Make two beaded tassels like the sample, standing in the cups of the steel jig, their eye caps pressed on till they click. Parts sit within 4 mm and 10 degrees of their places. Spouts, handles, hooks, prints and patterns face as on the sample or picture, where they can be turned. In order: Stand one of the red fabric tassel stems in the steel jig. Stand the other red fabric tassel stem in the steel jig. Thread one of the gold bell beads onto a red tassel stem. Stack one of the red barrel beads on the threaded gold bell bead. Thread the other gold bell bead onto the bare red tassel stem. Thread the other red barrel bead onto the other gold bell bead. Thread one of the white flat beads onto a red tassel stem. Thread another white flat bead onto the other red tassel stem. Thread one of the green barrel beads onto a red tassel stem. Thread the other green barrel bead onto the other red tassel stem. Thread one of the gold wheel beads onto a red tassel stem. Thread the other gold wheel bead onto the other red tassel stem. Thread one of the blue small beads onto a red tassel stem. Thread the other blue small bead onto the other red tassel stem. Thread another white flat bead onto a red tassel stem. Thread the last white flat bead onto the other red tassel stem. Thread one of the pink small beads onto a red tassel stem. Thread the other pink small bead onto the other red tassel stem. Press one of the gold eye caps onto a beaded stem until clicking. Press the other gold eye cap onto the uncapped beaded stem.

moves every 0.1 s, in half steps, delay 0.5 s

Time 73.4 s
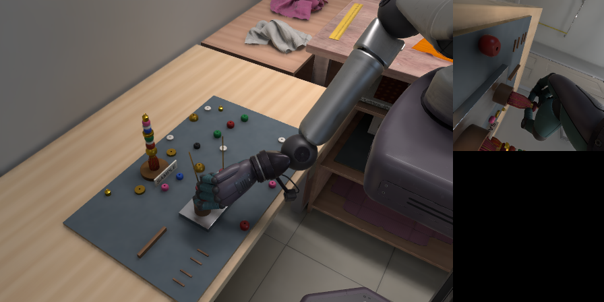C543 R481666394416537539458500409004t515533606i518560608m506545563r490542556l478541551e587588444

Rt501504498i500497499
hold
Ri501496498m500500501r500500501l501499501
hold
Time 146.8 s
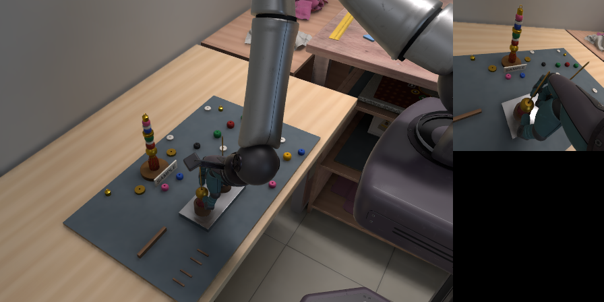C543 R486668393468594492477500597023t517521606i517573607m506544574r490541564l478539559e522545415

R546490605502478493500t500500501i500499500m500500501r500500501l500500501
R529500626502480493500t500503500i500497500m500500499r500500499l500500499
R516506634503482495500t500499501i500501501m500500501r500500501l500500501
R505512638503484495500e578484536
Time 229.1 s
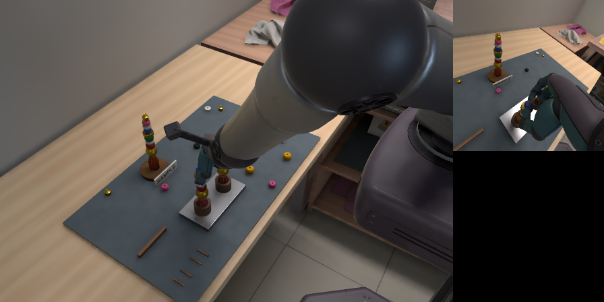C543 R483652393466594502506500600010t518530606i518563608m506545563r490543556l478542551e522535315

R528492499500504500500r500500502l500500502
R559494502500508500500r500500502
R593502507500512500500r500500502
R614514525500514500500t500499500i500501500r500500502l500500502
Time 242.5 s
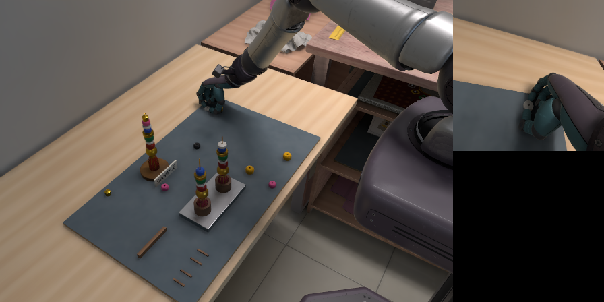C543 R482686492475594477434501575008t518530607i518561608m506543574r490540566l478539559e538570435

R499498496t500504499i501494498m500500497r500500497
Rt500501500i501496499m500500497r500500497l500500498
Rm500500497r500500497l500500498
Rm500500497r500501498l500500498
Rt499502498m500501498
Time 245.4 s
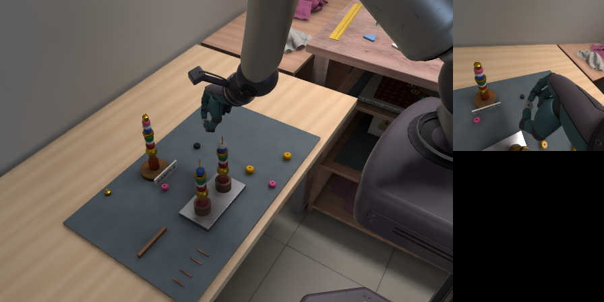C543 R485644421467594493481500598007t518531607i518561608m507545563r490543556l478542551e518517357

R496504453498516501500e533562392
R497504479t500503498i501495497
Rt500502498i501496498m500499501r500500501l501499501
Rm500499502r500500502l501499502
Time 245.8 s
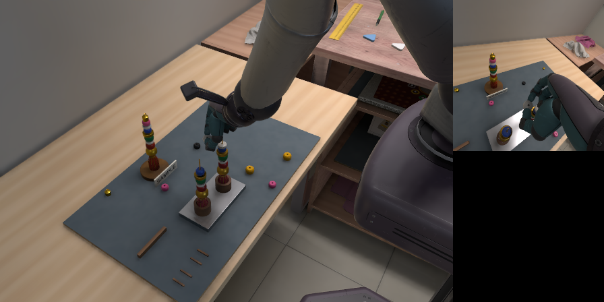C543 R488640401467594499497500600007t518531607i518561608m507545563r490543556l478542551e526521322

Rm500499503r500499502
Rt499501499r500499502
hold
hold
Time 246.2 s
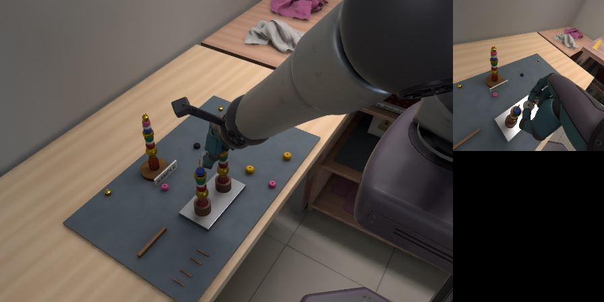C543 R488640393466594502506500600007t518531607i518561608m507545563r490543556l478542551e531529309

hold
R503500503
hold
hold
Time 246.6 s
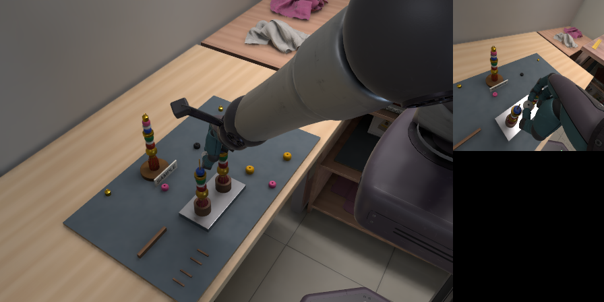C543 R487640393467594502506500600007t518531607i518561608m507544566r490542559l479541553e531529309

hold
R493498501
R484500503
R479500503
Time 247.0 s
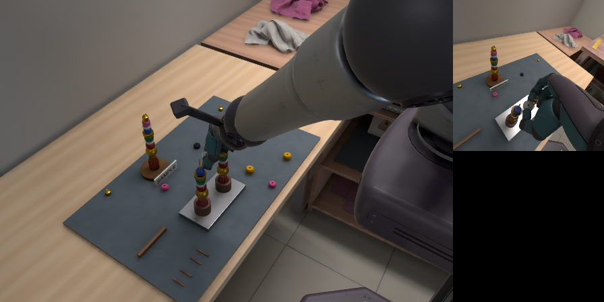C543 R487640393467594502506500600007t517531607i518561608m507544566r490542559l479541553e530529309

R481502503
R489504502
R497508503
R501510502
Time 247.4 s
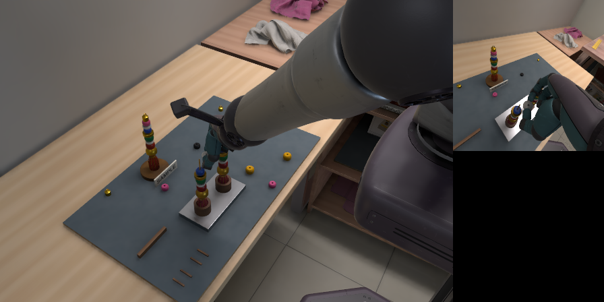C543 R487640393467594502506500600007t517531607i518561608m507544566r490542559l479541553e530529309

R503514500
R503522500
R503532500
R501534502
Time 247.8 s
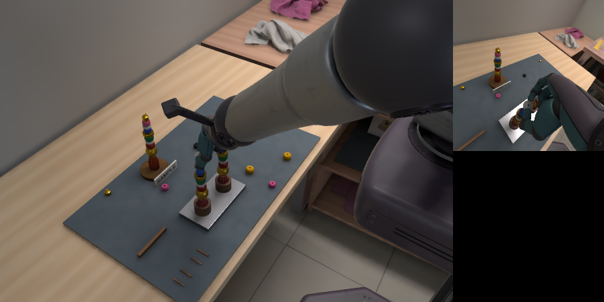C543 R483641393467594502506500600007t517531607i518561608m507544566r490542559l479541553e529531308

R501530502i500497499m500500501l500500501
R501520502t500501500i500499500l500500501
Rt500499500i500501500m500500499l500500499
Rt500496501i500503500m500500499l500500499
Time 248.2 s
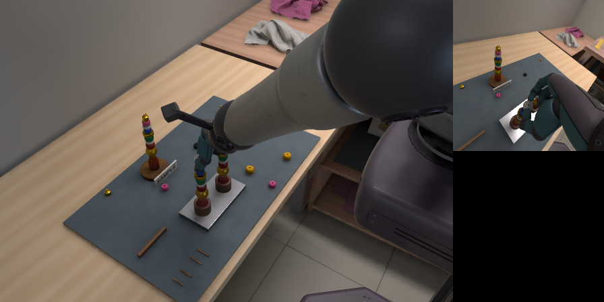C543 R484644393467594502506500600007t517531607i518561608m507544566r490542559l479541553e527533309

R503500500t500494501i500505500
Rt499494500i499507500m500499504r500500502l501499502
Rt500497499m500500506l500499504
Rm500500506
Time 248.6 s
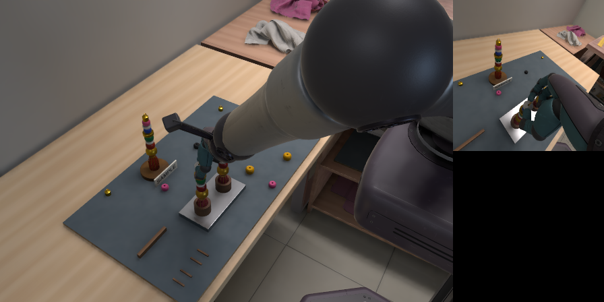C543 R483649394467594502506500600007t517531607i518561608m507544566r490542559l478541554e524536310

Rm500500505r500500502l500500503
R508494501500504500500
R518488500500510500500r500500502l500500502
R538486501500520500500r500500502
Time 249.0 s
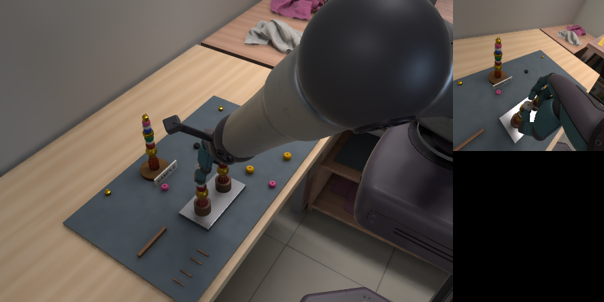C543 R483649394467594502506500600016t517525607i518567608m507544567r490541560l479540554e524536310

R565490505500532500500m500500501l500500501
R588506514500542500500t500501500r500500502l501500501
R607530526501546502500
R613554540501548502500r500499501l501499501
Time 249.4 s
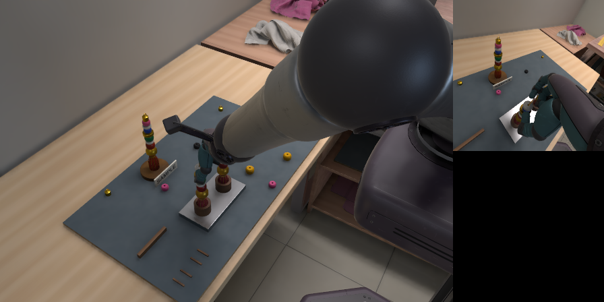C543 R484649394467594502507500600017t517524607i517569608m507543573r490541562l478540557e525536309

R611574549500546500500r500499501
R605586557500546500500
R596594562499544498500
R586600563499544498500
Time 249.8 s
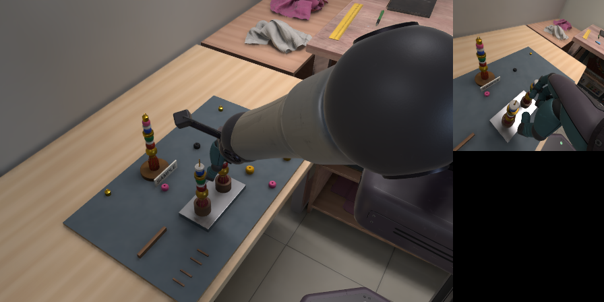C543 R494648395468594508525500597017t517525607i517569608m507543574r490541565l478540559e529543301

R572602559500546500500
R555592545500542500500
R536572530500534500500
R520546514500524500500
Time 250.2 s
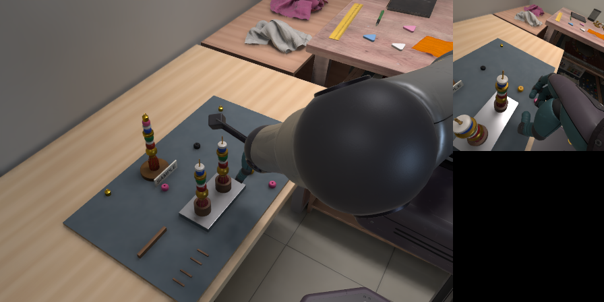C543 R512660403470594517550500587016t517525607i517569608m507543574r490540566l479539560e518554307

hold
hold
hold
hold
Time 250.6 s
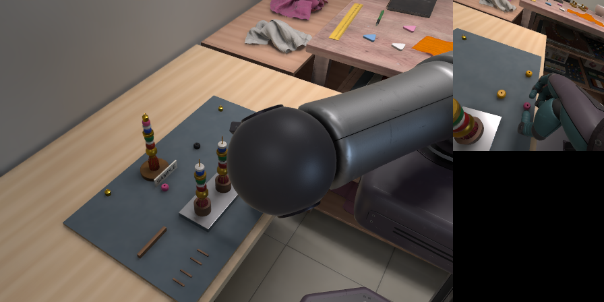C543 R523676413475594524570500572016t517525607i517569608m507543574r490540566l479539560e510571315

R503510503
R505522506t500501500i500499500
R505528506t500502499i500497499m500500499l500500499
R505526503t500504500i500495500m499500500l500501500
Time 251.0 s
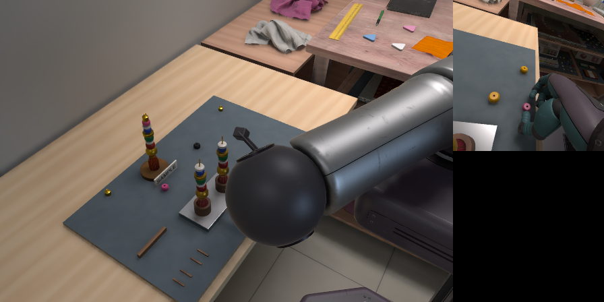C543 R525681414477594526575500566016t517525607i517569608m507543574r490540566l479539560e511576314

R504520502t500504500i501495500l500501500
Ri500495500l500500501
Rt500502500i501495500
Rt500502500i500495500m501500500
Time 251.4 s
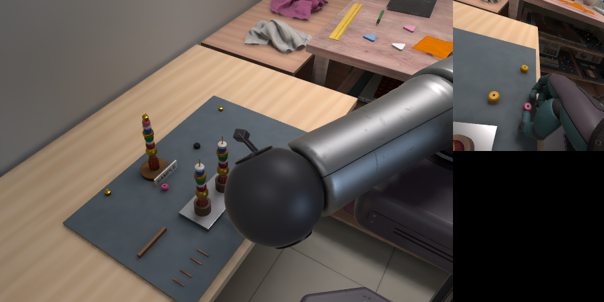C543 R525683415477594526575500566015t517526607i517568608m507543574r490540566l479539560e510578315

R503500500t500502500i501495500
Rt500499499i500499499l500500499
Rt501502498i501497497m500500499r500500499l500500498
Rt501505497i501495496m500500497r500500497l501500497
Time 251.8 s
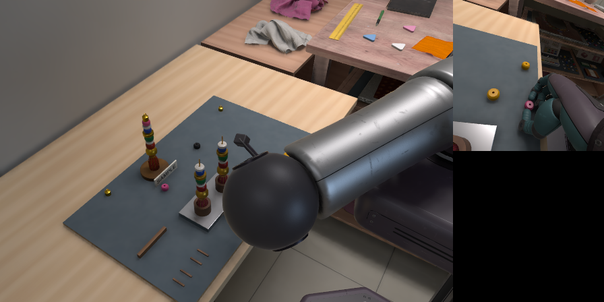C543 R525686415477594526575500566009t517530607i518563608m506543574r490540566l479539560e510580316

R501492502500498500500
R500480500500494500500t500506498i501494498m500500497r500500497l501501497
R494456500500490500500m500500497r500500497
R482428497500484500500m500500497l500500498
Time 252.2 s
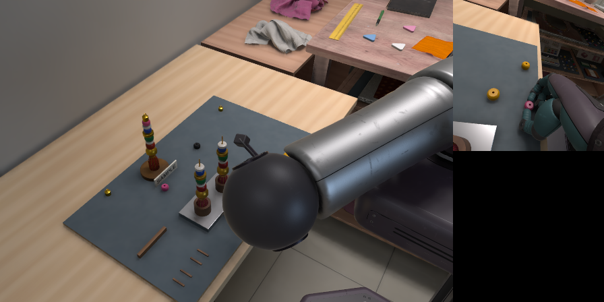C543 R525686415477594525575500566007t517530606i518560608m507543574r490540566l479539559e510580316

R469404495500480500500i501493497m500500497r500500497l500500498
R457392493500478500500
R447388490500478500500t500504498m500500497r499500497l500501498
R440390488500476500500
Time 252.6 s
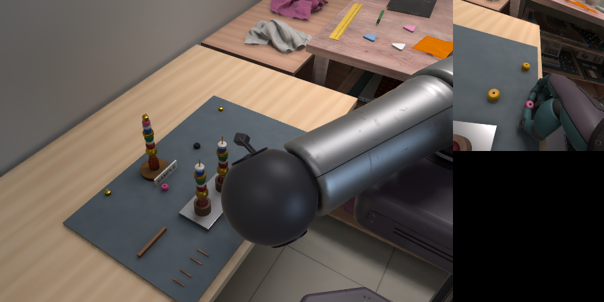C543 R525683415477594525573500568005t518532606i518560608m507543570r491540562l479540556e510577316

R436390487500476500500m500500497r500501498l500501498
R434392488500476500500
R434398488500474500500
R436408490501472502500m500501499r499501499l500501499
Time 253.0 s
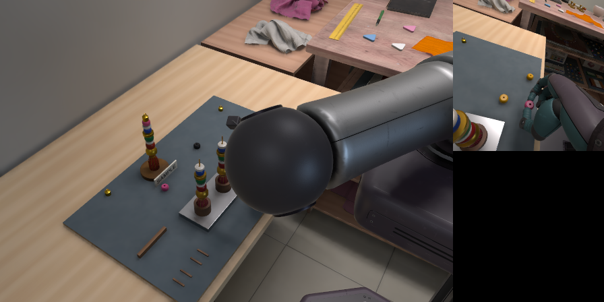C543 R518667413474594522565500576005t518532606i518561608m507543567r490540559l479540554e512561313

R447430493500474503500
R461458497500478503500
R476480500500484500500m500501499r500502499
hold
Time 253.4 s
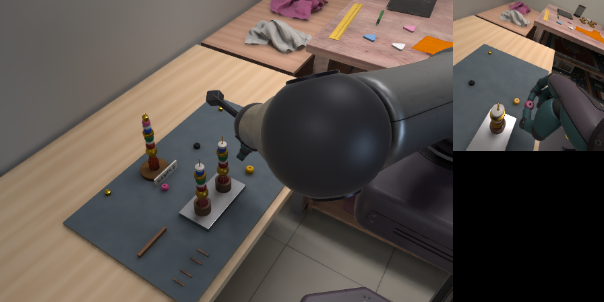C543 R506649411472594518553500585005t518532606i518560608m507543564r491541557l479541552e520549307

R497498500
hold
R503500500500500503500
hold
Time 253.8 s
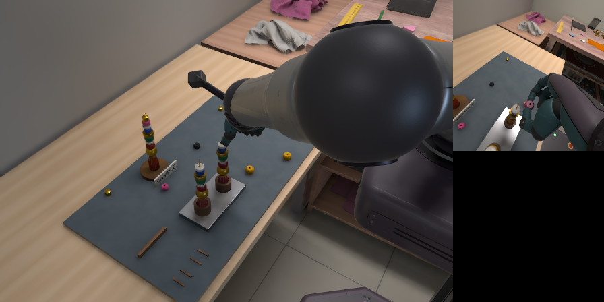C543 R499640410469594514542500591006t518532606i518560608m507544563r490542556l478542551e524540308

hold
R503498500500500500500
hold
hold
R494500505
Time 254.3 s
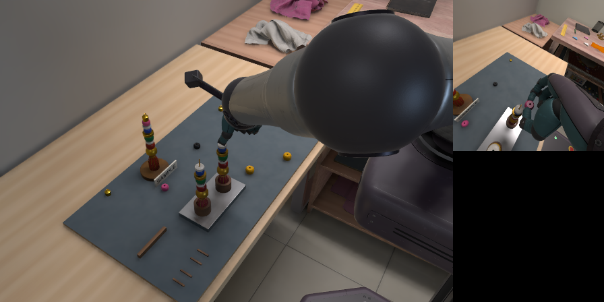C543 R498640410469594513540500592006t518532606i518560608m507545563r490543556l478542551e524539308

R485502507
R482502510
R485504507
R491506505
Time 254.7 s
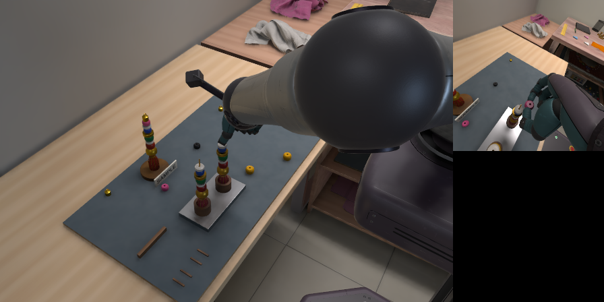C543 R498640410469594513540500592006t518532606i518560608m507545563r490543556l478542551e524539308

R496508501
R500510500
R503514500
R504518502
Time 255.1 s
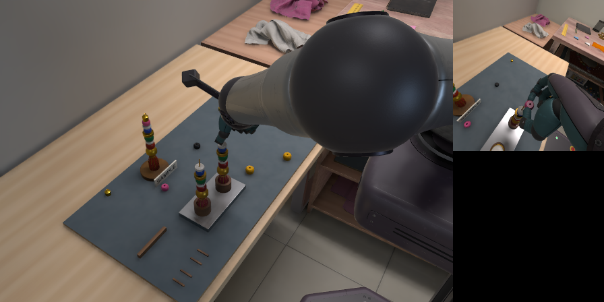C543 R496640411469594513540500592006t518532606i518560608m507545563r490543556l478542551e522541309

R503522500
R503522500
R503518500t500503499i501494498
R503512500t500501499i500498499
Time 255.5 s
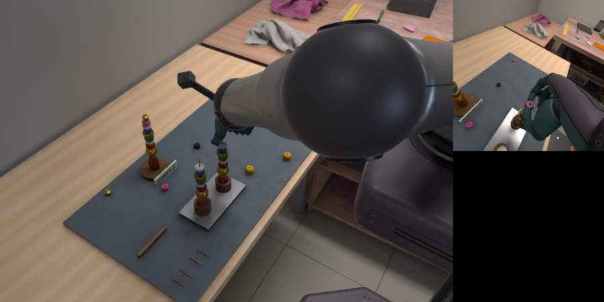C543 R494642411469594513540500592006t518532606i518560608m507545563r490543556l478542551e521542309

R503508500t500499500i500501500
Rt500496501i500503499
Rt500494501i500505499
Rt499493500i499507499m500499505r500498504l501498502
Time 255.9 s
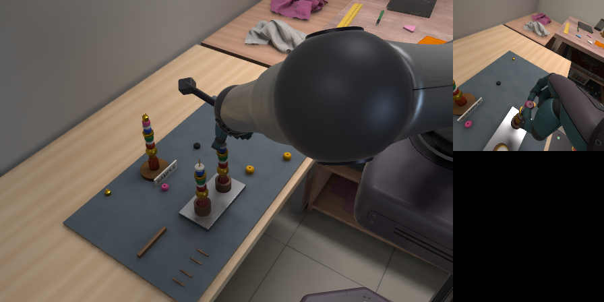C543 R494645411469594513540500592006t518532606i518560608m507545563r490543556l478542551e520544310

Rt499497499i499505500m500499506r500499503l500499503
Rm500500506r500498507l501498506
Rm500500506r500500504l500499504
R498492501m500500505r500499503
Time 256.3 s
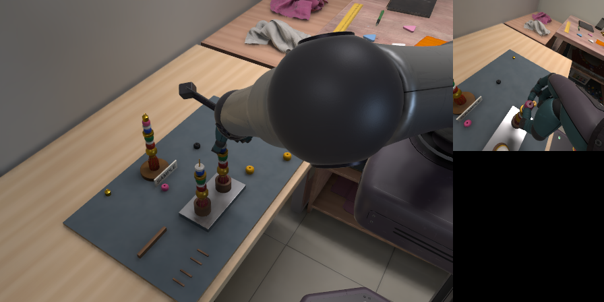C543 R495647411469594513540500592009t518530607i518563608m507545563r490543556l478542551e519545311

R491480502m500499504r500500502l500500502
R469470503r500500502l501499502
R434466507m500500501r500500502l501500502
R403482507r500500502
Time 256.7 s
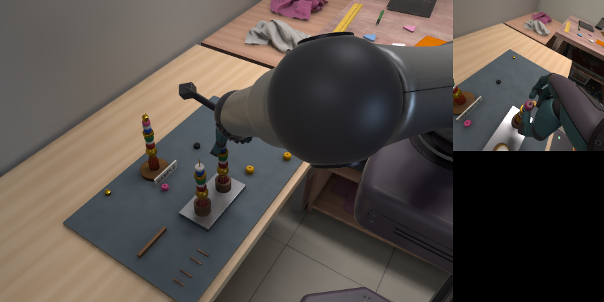C543 R495647411469594513540500592016t517525606i517568608m507544569r490541561l478540555e519545311

R385508507l500500501
R385544504r500499501
R395574501r500499501
R414600498
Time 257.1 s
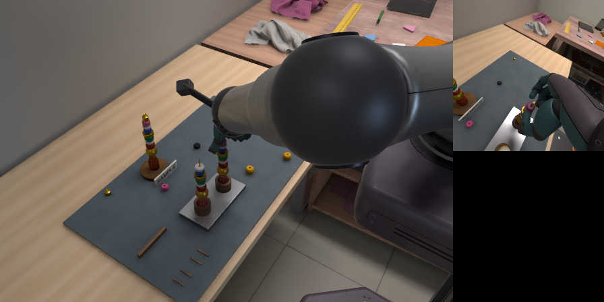C543 R491644411469594513540500592016t517525606i517568608m507543573r490541564l479539558e520546309

R431616496
R449624496
R463628497
R479614497
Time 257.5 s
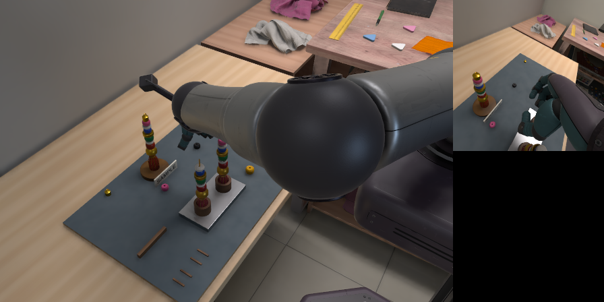C543 R473646412469594513540500592016t517525606i517568608m507544574r490541566l479539559e515559310

R490592498e499582517
R497558500
R503530500
R503510500
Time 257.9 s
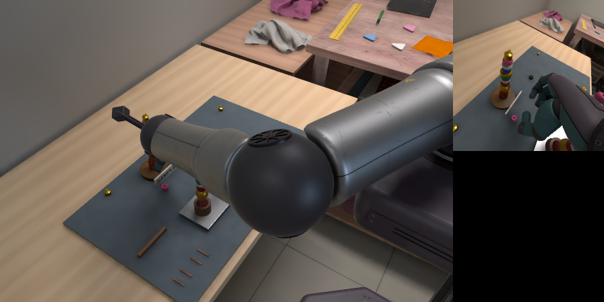C543 R461665412469594514540500592016t517525606i517568608m507544574r490540566l479539559e511577314

hold
hold
R503510503
R504520505
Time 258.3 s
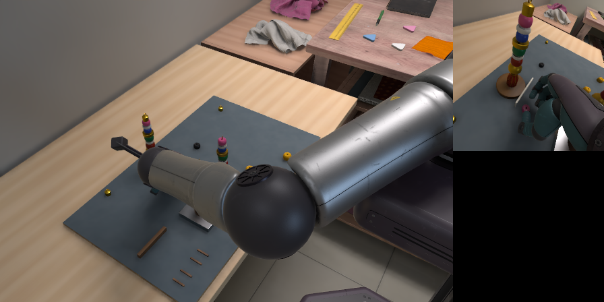C543 R459680411469594513540500592016t517525606i517568608m507544574r490540566l479539559e511588316

R505526506t500503499i500497499r500500499l500500499
R504524505t501505500i501495500r499500500l501500500
R503518503r499500500
Ri500496501r500500501l500500501
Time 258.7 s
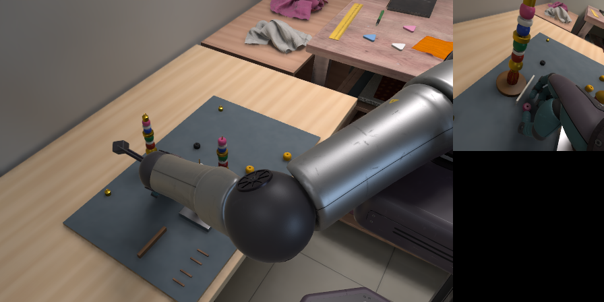C543 R459681411469594513540500592016t517525606i517568608m507544574r490540566l479539559e511588317

R503504500i500495500
Rt500501500
Rt500502500i501495500
Rt500500499i500499499r500500499l501500499
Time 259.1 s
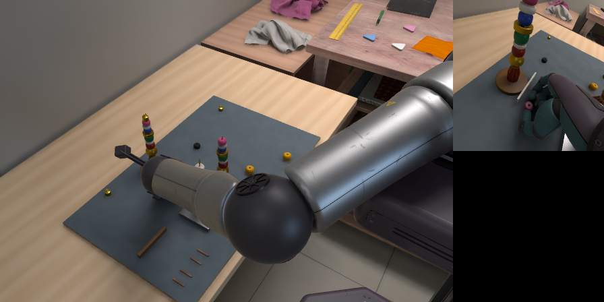C543 R459685412469594513540500592010t517529606i518564607m507544574r490540566l479539559e511591318

Rt500503498i501497498m500500498r500500497l501501498
Rt500505498i501495497m500500497l501500497
R503490500m500500497r500500497
R503474500t500505498i501493497m500500497r500500497l501500497
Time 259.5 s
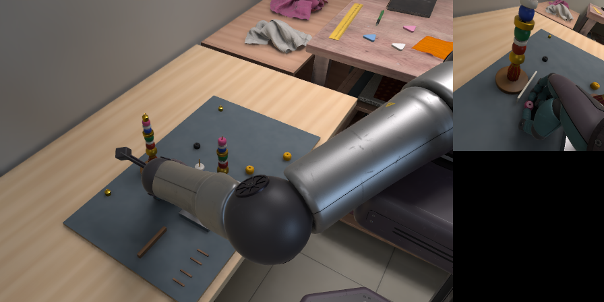C543 R459686412469594513540500592007t518530606i518561608m507544574r490540567l478539560e511592318

R503444500500498500500t500506498m500500497r500500497
R506410498500496500500i501493497m500500497r500500497l501500498
R512382492500494500500m500500497r500500497l500500498
R519366486500492500500
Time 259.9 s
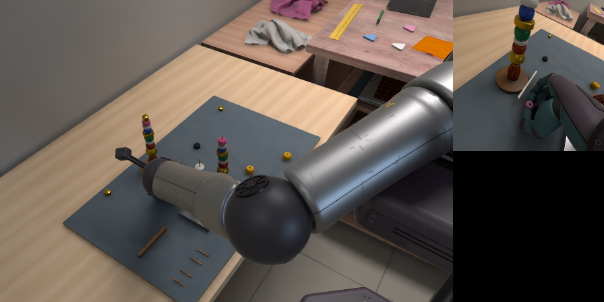C543 R459686412469594513540500592006t518532606i518561608m507544571r490540564l479539557e511591318

R531364478500492500500m500500497r500501497l500500498e527386458
R546366471500492500500
R561378461500490500500t501505497m500500497l500501498
R579392451500490500500
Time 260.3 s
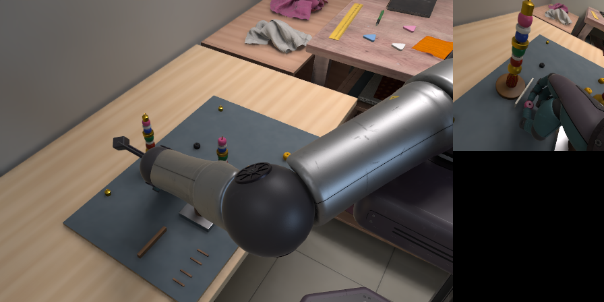C543 R459676412469594513539500592005t518532606i518561608m507544568r490540561l479539555e510585317

R592412442500488500500m500501498r499501499
R603434435500488500500
R597462440500488500500r500501499l500501499
R574488452500490500500
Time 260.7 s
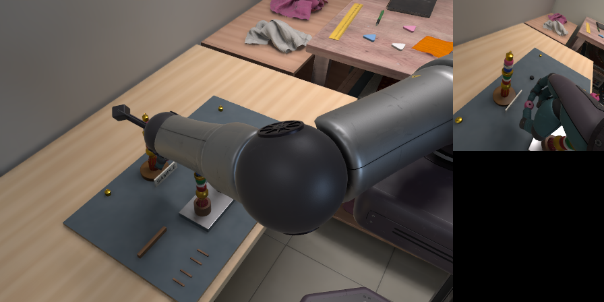C543 R466652407468594511534500594005t518532606i518561608m507544564r490541558l479539552e516561309

R549504468500492500500
Rr499502499l500501500
hold
R504502499
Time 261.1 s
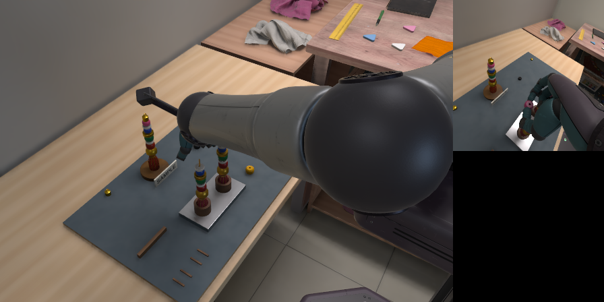C543 R481639397467594509527500596006t518532606i518561608m507545563r490541557l478541551e529544300

R503500500499500498500
hold
hold
R494500502
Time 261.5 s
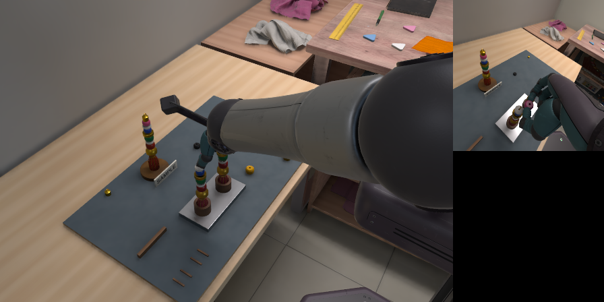C543 R487640393467594508524500597006t518532606i518561608m507545563r490543556l478542551e534541298

R485500505
R483502504
R484504506
R490506504
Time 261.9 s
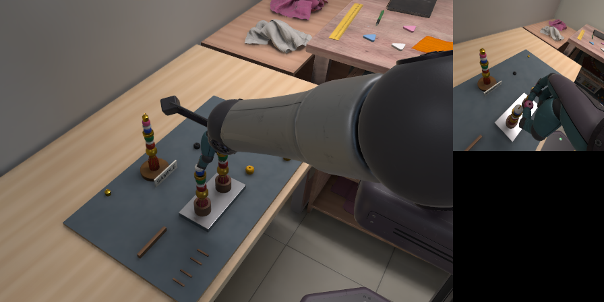C543 R487640393467594507524501597006t518532606i518561608m507545563r489543556l478542551e533541298

R497508503
R501510502
R503514500
R503518500
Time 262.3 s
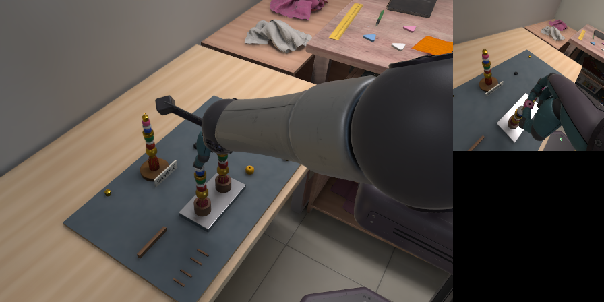C543 R484641393467594507524501597006t518532606i518561608m507545563r489543556l478542551e532542298

R501522502
R501520502
R503518500t500504498i501494497
R503512500t500501499i500498499
